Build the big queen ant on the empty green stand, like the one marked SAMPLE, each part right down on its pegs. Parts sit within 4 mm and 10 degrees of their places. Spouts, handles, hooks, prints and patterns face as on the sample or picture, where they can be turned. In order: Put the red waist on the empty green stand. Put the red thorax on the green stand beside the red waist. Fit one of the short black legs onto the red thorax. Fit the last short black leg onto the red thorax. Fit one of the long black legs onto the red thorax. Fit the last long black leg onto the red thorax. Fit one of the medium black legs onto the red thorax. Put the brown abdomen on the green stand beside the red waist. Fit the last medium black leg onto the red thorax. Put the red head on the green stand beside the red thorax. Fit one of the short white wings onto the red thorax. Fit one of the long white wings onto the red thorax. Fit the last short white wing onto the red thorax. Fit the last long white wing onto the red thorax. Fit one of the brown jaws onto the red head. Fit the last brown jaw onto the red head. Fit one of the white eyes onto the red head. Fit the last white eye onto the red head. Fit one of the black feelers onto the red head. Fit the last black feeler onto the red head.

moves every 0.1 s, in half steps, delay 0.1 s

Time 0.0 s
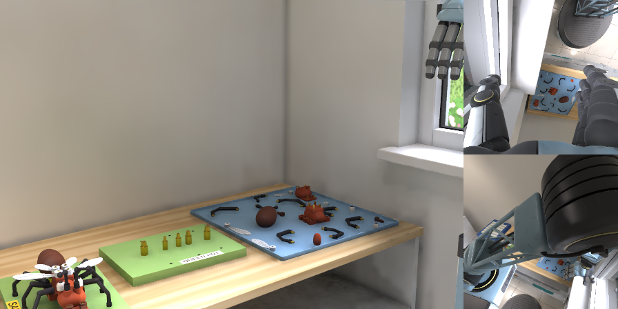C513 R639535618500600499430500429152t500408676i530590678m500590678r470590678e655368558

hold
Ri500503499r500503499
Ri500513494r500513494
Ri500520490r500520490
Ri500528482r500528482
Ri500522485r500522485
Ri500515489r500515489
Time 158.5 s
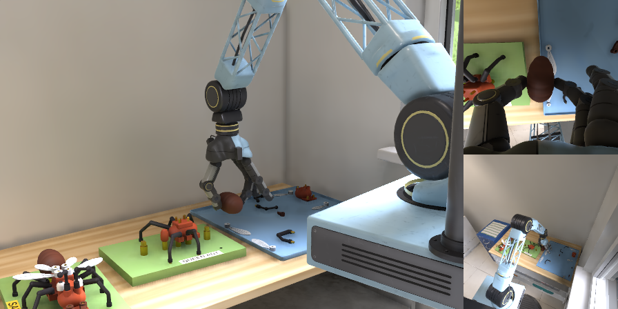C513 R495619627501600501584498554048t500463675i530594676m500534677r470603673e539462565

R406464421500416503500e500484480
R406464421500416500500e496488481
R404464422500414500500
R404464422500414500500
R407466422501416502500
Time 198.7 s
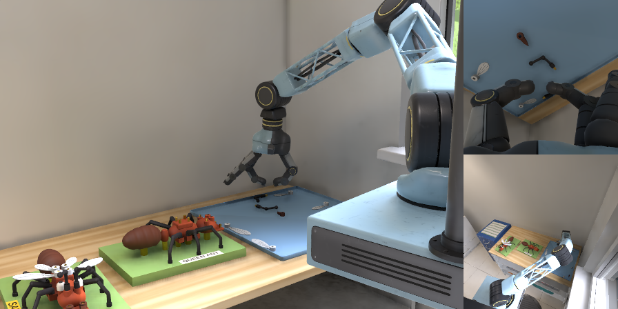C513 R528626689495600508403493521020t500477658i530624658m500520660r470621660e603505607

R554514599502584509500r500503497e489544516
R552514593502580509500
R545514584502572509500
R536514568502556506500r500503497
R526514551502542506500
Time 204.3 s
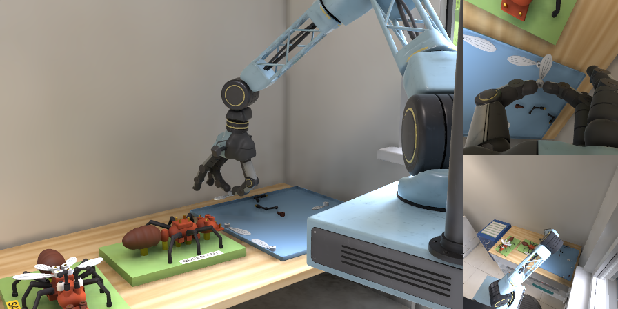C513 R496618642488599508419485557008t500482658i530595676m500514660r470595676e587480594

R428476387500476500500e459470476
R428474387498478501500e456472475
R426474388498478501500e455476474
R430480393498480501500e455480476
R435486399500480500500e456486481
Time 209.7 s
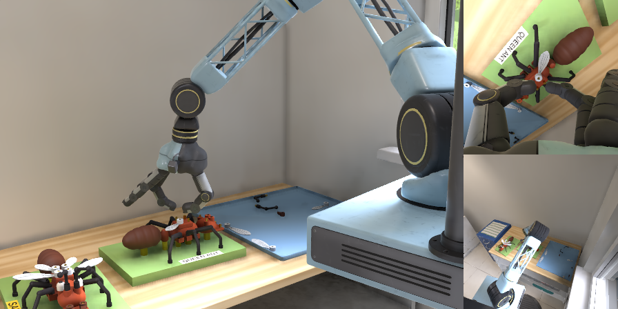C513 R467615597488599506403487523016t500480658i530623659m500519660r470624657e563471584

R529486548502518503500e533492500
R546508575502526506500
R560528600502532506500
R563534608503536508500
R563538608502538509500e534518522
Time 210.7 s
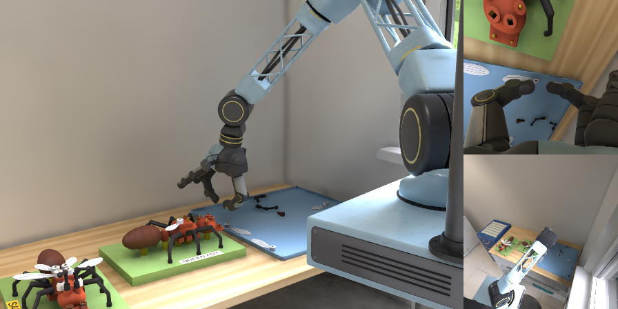C513 R492626639482597516429476566020t500477658i530624657m500520660r470624657e578477592

R514536525501508502500
R503530510
R501522502
R502516499
hold
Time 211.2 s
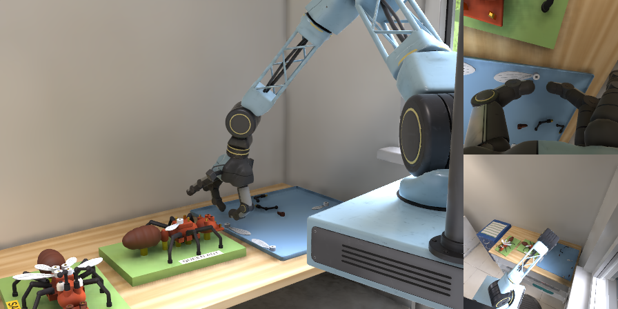C513 R495634644482597517433475570020t500477658i530624657m500520660r470624657e577482595

R500504500
hold
hold
hold
R499514498
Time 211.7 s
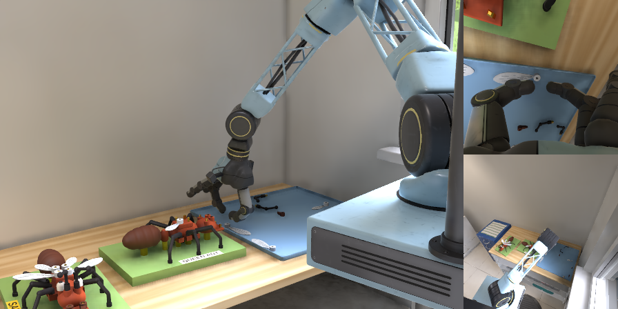C513 R495635644482597517433475569020t500477658i530624657m500520660r470624657e576482595

R499530498503500500500
R499538498
R500530500e489516508
R502516499e499514508
Re501506504
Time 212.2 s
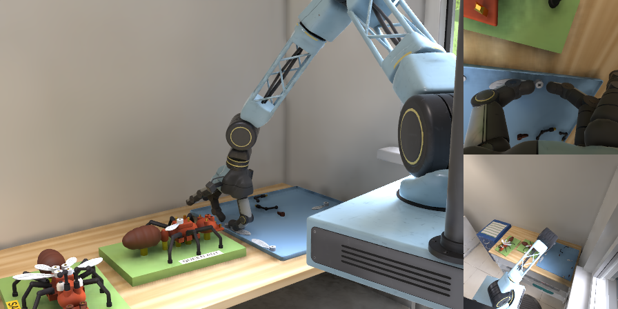C513 R494641644482597518433474569020t500477658i530624657m500520660r470624657e572485596

hold
Rt500503500m500498499
R500504500t500506500m500495499
Rm500495500
Rm500495500
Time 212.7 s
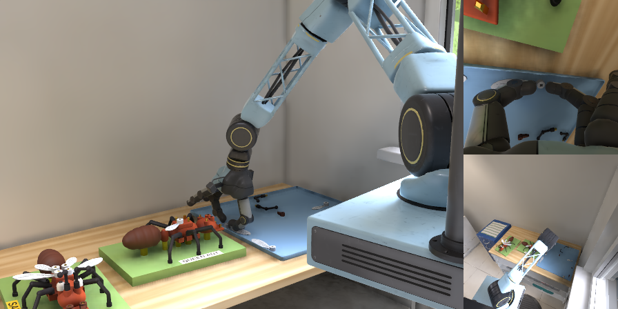C513 R495641644482597518433475569013t500481657i530624657m500518660r470624657e573486597

Rt500503501m500495501
Rm500495500
Rt500503500m500501500
Rt500504500m500502500
Rt500500499m500498499r500500501
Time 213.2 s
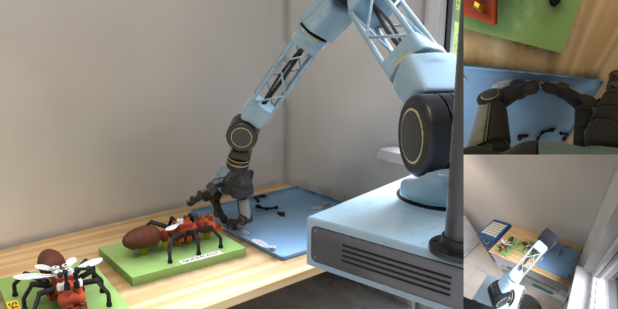C513 R495642644482597519433474569005t500485658i530624657m500513660r470624657e573486597

Rt500502498i500495504m500492497r500496503
Rt500504497i500493506m500487495r500493506
Rt500505496i500493506m500488494r500493506
Rt500505497i500492506m500492496r500492506
Rt500505498i500492506m500493497r500492506
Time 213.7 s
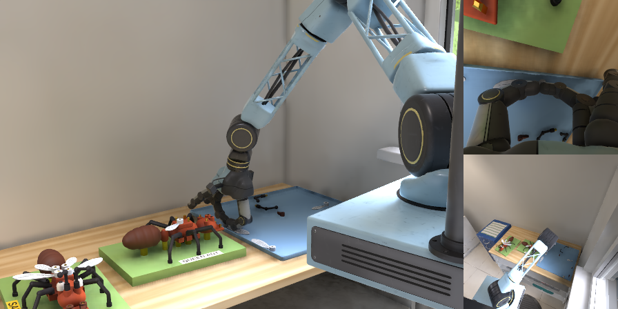C513 R495642644482597519433474569000t500488656i530618663m500507657r470618662e573486597

Ri500492506r500492506
Rt500505498i500492505r500492505
Rt500506498i500492505r500492505
Ri500492505r500492505
R500498500i500492505m500492497r500492505
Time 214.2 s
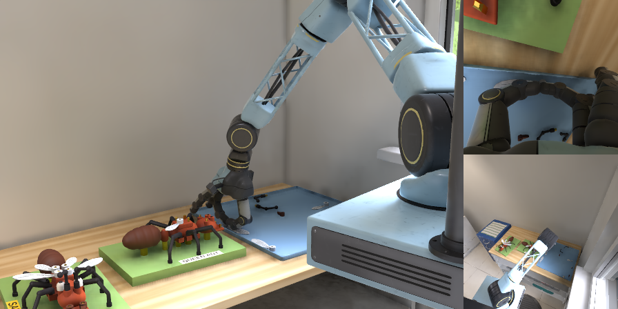C513 R495642644482597519433474569000t500488656i530606671m500507657r470606670e572486597

Ri500493504r500493504
R500498500t500501498i500502498m500497498r500502499
Rt500494500i500514491m500506500r500515491
Rt500489502i500516490m500513502r500516490
Rt500490502i500516489m500513502r500514490
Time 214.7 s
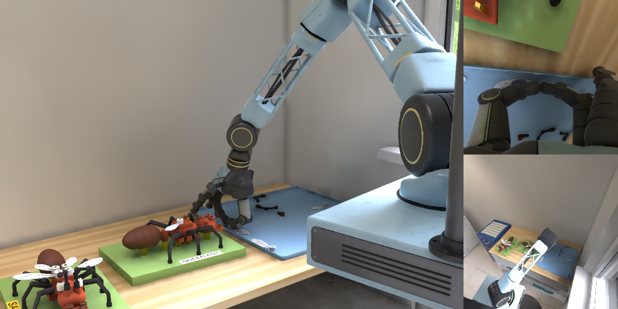C513 R495641644482597519433474569000t500486657i530608670m500509658r470609669e573485597

Rt500493501i500514489r500507494
Rr500507494
Rt500498500r500506495
Rt500498500
hold
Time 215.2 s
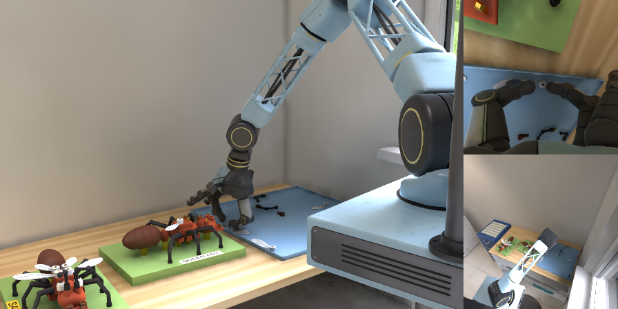C513 R495641644482597519433474569019t500478658i530624657m500521660r470616664e573485597

Rr500505496
hold
Rt500498501r500505496
Rr500505495
Rr500504496
Rr500504496
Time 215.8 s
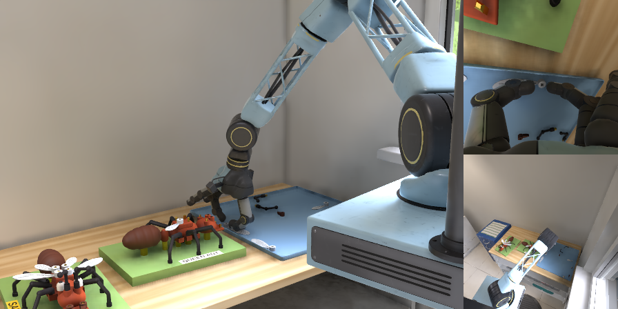C513 R495641644482597518433474569020t500477658i530625657m500521660r470621660e573485597

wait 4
Rt500499501r500505496
hold
hold
Rr500501499
hold
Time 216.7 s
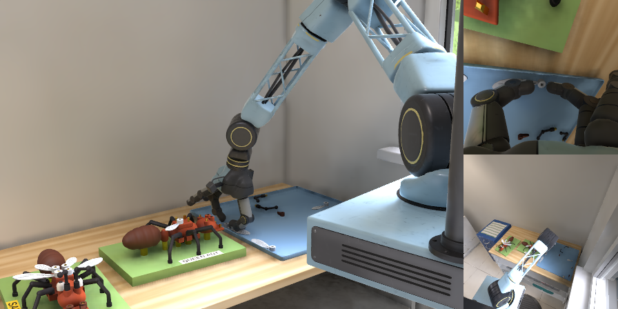C513 R495641644482597518433474569021t500477658i530625657m500521660r470625657e573485597

hold
Rt500500501
hold
R497502502500498500500
R496504505498496501500
R496506505t500504500m500496500
R499506506t500505499m500495500
Rt500505499
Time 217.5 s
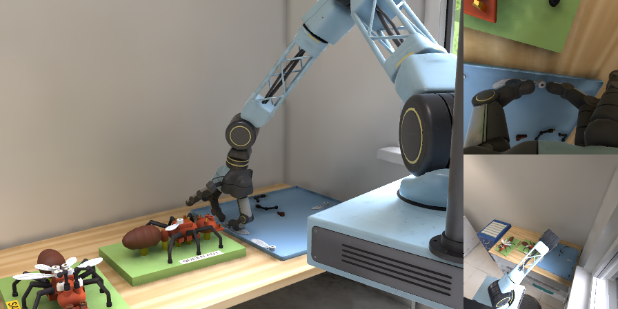C513 R494641644482597517431475568017t500479658i530625657m500519660r470625656e575487598

Rt500504500m500495500
Rm500495500
Rt500503500m500495500
Rt500503500m500496500
Rt500504500m500501501
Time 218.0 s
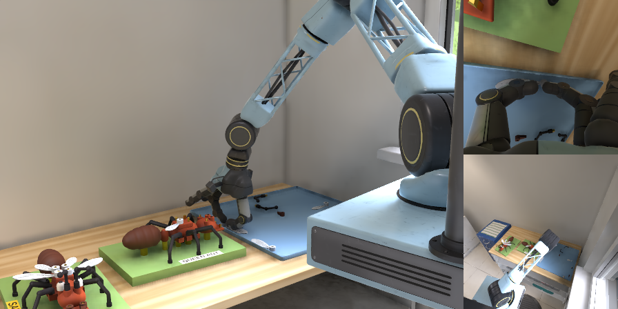C513 R494642645482597517431475568005t500484658i530625657m500512659r470625656e575487598

Rt500504500m500502501
Rt500504500
Rt500504500
R500502500t500500499m500499500r500499501
Rt500502498i500495504m500495498r500496504
Rt500504497i500493506m500491496r500493506
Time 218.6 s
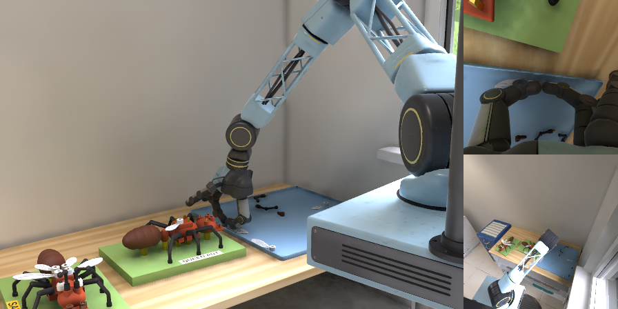C513 R494642644481597517431475568000t500489658i530625657m500512659r470625657e574487598

Rt500504497i500493506m500491496r500492507
Rt500505497i500492506m500492496r500490508
Ri500492506m500492497r500492506
Ri500492506r500493505
R500498500i500492505
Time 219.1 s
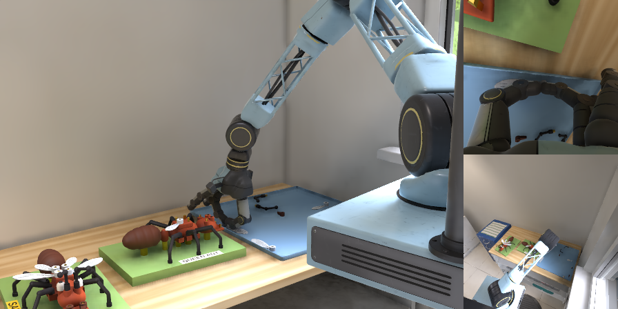C513 R494642644481597517431475568000t500490656i530614665m500508657r470613667e574487598

R500496500t500503498i500497502m500495497r500499500
Rt500496500i500506496m500502500r500507495
Rt500490501i500515489m500510502r500514489
Rt500488501i500514489m500512502r500512491
Ri500510492m500510502
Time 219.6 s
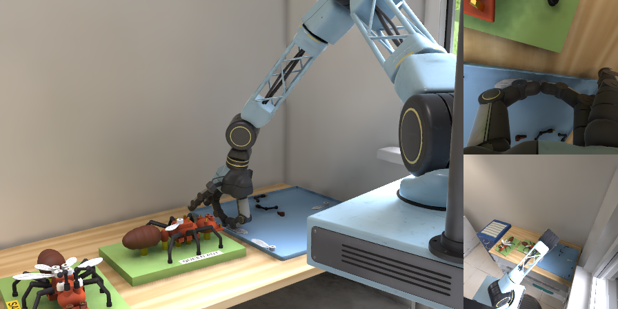C513 R494641644481597517431475568001t500487657i530615665m500511658r470616665e574487598

Rr500505496
hold
hold
Rr500502498
Rt500500501
Rt500500501r500503497
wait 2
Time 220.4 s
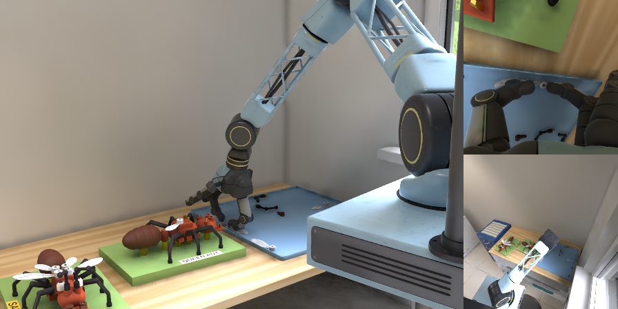C513 R494641644482597517431475568020t500477658i530625657m500520660r470622659e575487598

R498502504500502500500
R494504509501504502500r500502498
R493504510501504502500t500504500m500496500
Rt500505500m500495500
Rr500503497
Rt500504500m500495500
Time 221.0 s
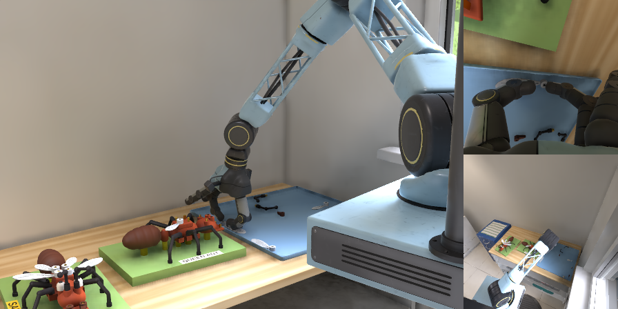C513 R493641646482597518433475570015t500480658i530625657m500518660r470621660e574488598

Rt500503500m500495500
Rt500503500m500495500
Rt500503500m500495500
Rt500504500m500496500
Rt500504500m500496500
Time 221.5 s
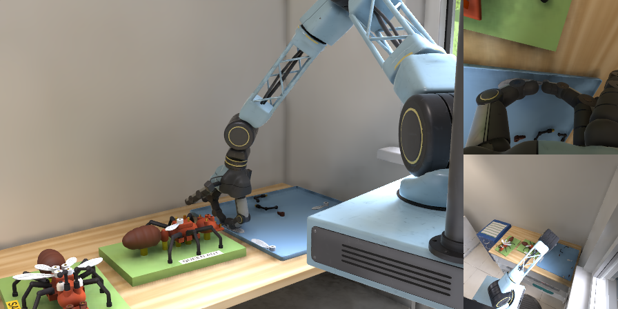C513 R493642646482597518433474570003t500485658i530625657m500511659r470621660e574488598

Rt500504500m500497501
Rt500504500
Rt500501499m500497499r500503497
R500502500t500504497i500496503m500493496r500500499
Rt500507495i500492507m500488493r500496503
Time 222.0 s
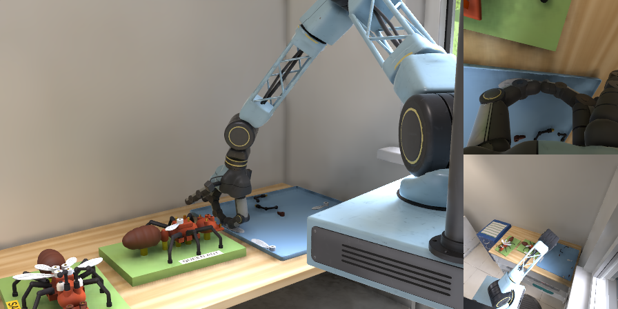C513 R493641646481597518433474570000t500488658i530625657m500508660r470620661e573487598

Rt500507496r500494505
Ri500492506r500494504
Rt500505498i500492506m500492497r500494504
Rt500500499i500492506m500499500r500493504
Ri500492505
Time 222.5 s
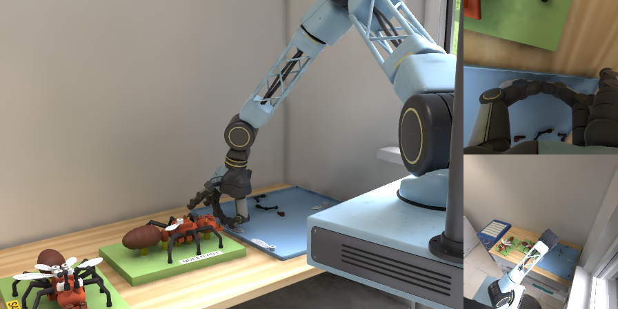C513 R493642646481597518433474570000t500489657i530613667m500507659r470609669e573488598

Rt500500499i500498501m500499499r500499500
R500498500i500503498m500499499r500500499
R500496500i500503498r500502499
Rt500498500i500504497m500502500r500505497
Rt500493500i500507494m500509500r500512492
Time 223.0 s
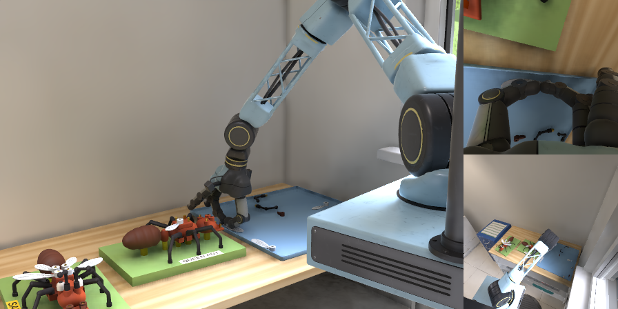C513 R493641646481597518433474570000t500487657i530611668m500508660r470607670e574487598

Rt500489500i500511491m500513500r500515489
Ri500512491m500512501r500514489
Rr500508493
Rm500503500
Rr500502498
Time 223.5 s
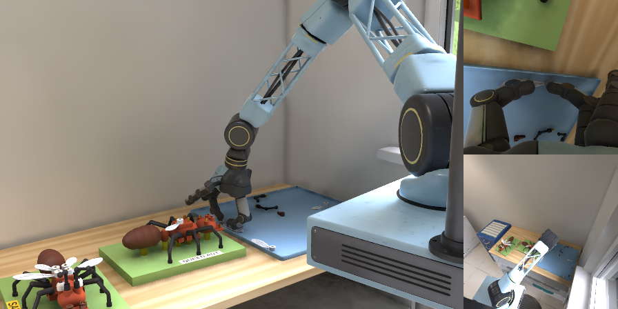C513 R493641646481597518433474570021t500477657i530624658m500521660r470623659e574487598

Rt500500501r500504496
Rt500501501m500499500
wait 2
R496488505498506497500
R493476510494514495500
R487476520488526491500
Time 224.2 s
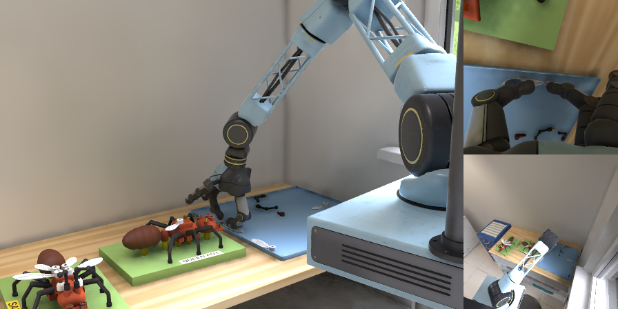C513 R493640647483597517435476572020t500477658i530624657m500521660r470622659e574487598

R487486522486532488500
R488496517490522490500
hold
hold
hold
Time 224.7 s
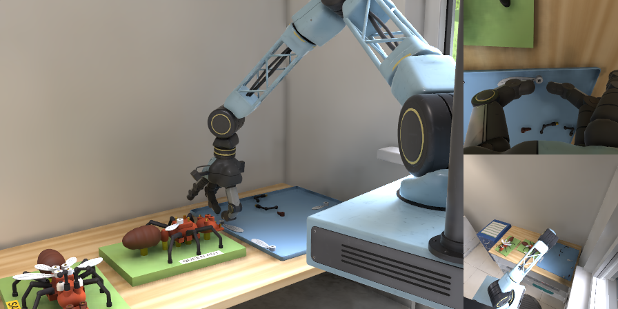C513 R491637650492599512447486583020t500477658i530624657m500521660r470622659e570490599

hold
R500498500
hold
hold
R500520500500502500500
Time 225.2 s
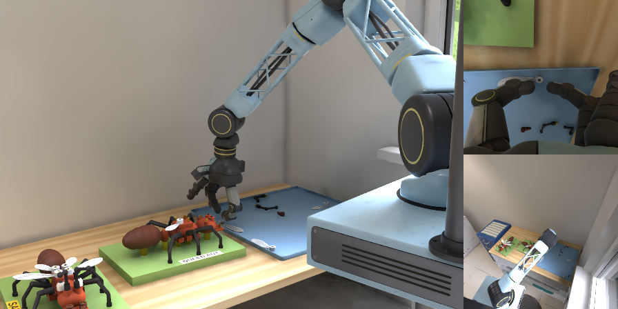C513 R491637650492599512446486583020t500477658i530624657m500521660r470622659e570490599

R500536500500504500500t500501500m500499500r500503498
R500532500t500505500m500495500
hold
Rm500495500
R500500500t500504500m500495500
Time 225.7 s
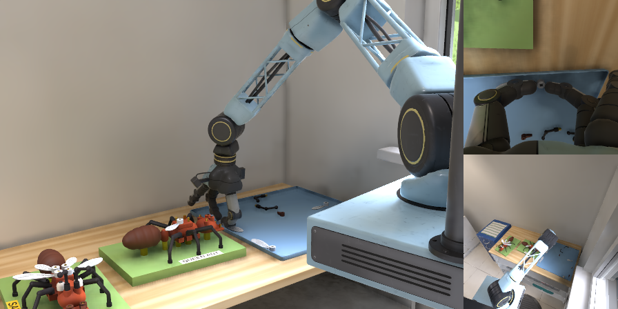C513 R491642650492599512448486584012t500481658i530624657m500517660r470624657e568493600

Rm500495500
Rt500499500m500499500
Rt500500498i500498501m500497498r500498502
Rt500501498i500493506m500496497r500494505
Rt500502498i500493506r500493506
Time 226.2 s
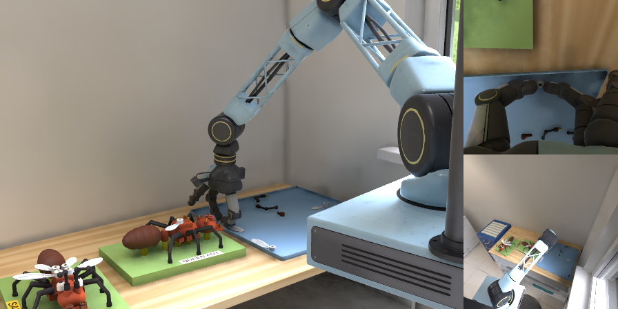C513 R491642650492599512448486584009t500482658i530623658m500514660r470624658e568493600

Rt500504499i500494505m500495498r500492506
Ri500492506r500492506
Rt500504498i500492506m500494497r500492506
R500496500t500505498i500492505m500493497r500492505
R500476500i500492505m500492496r500492505
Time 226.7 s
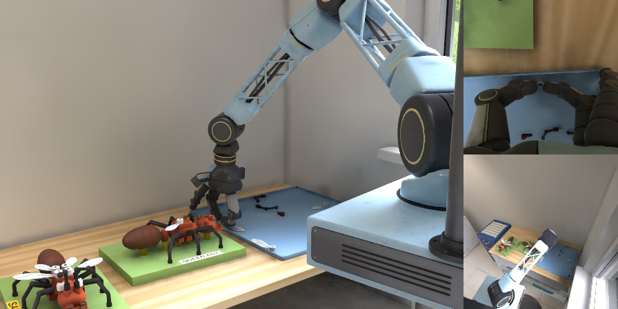C513 R491642650492599512448486584009t500482658i530612667m500514660r470612667e568493600

R499450498t500506497i500493504m500491495r500492505e519472488
R496426491500504500500i500493504m500490495r500493504e519456478
R490416477500508500500t500507496i500493504m500489494r500494504e510444467
R478422444500520500500i500494503m500488494r500494503e487432452
R467434412499530498500i500495503r500495502
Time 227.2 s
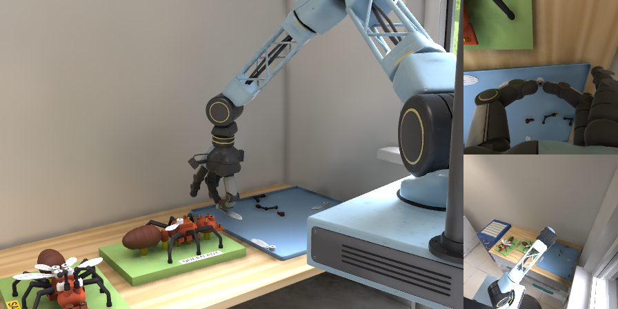C513 R490627647492599513451485586008t500483658i530601673m500514660r470602673e571484595

R459448396499538498500i500495502
R457458390499540498500t500508496r500497501
R459464386497540500500e444442432
R458468387500540500500e448450434
R461476394500538500500e449460438
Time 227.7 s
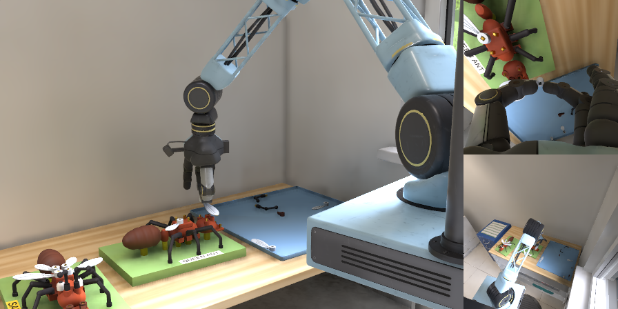C513 R479615620497599514483486598008t500483658i530595676m500514660r470596675e558466578

R465484406500532500500
R475496429499526498500
R480508450499518498500
R490518473500510500500
R495522486500504500500
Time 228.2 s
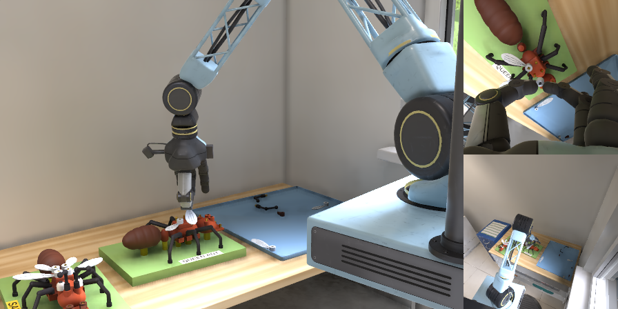C513 R472613601501599515507485599008t500483658i530595676m500514660r470596675e546459566

R499518496
R498514501
R500508500
hold
hold
